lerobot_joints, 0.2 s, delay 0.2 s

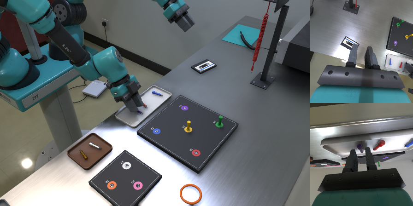R joints -15 44 123 -122 28 125, 627 -35 883, 53 2 -85, -5 100 0, 23. L joints 12 17 124 -155 15 -45, 628 317 1057, 75 5 -66, 7 -100 1, 23. Camera 1122 -577 1543, -45 60 -66, 81 59 -2
{"right_j1.pos": -14.7, "right_j2.pos": 43.6, "right_j3.pos": 123.2, "right_j4.pos": -121.7, "right_j5.pos": 27.6, "right_j6.pos": 124.8, "right_grip.pos": 24, "left_j1.pos": 11.9, "left_j2.pos": 16.7, "left_j3.pos": 124.0, "left_j4.pos": -154.6, "left_j5.pos": 15.2, "left_j6.pos": -44.6, "left_grip.pos": 24}

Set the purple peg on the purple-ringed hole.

{"right_j1.pos": -14.3, "right_j2.pos": 44.2, "right_j3.pos": 123.1, "right_j4.pos": -123.1, "right_j5.pos": 27.8, "right_j6.pos": 125.9, "right_grip.pos": 24, "left_j1.pos": 11.9, "left_j2.pos": 16.7, "left_j3.pos": 124.0, "left_j4.pos": -154.6, "left_j5.pos": 15.2, "left_j6.pos": -44.6, "left_grip.pos": 24}
